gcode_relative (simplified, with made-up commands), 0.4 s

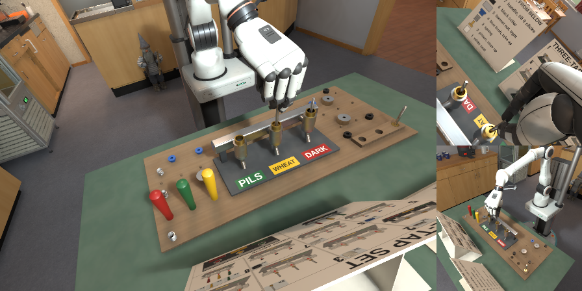R 649 -5 207, 0 0 -100, 94 35 0, 0, tips 21 55 177, 23 79 178, 9 63 94, -14 59 84, -31 58 76. Base. Camera 1019 -262 518, -69 16 -70, 36 92 -14

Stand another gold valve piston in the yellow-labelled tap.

G91 G1 X-0.5 Y0.0 Z-18.1
M100 (thumb) 0.0 -2.8 0.8
M100 (index) -1.0 3.0 1.0
M100 (ring) -0.9 0.8 -1.0
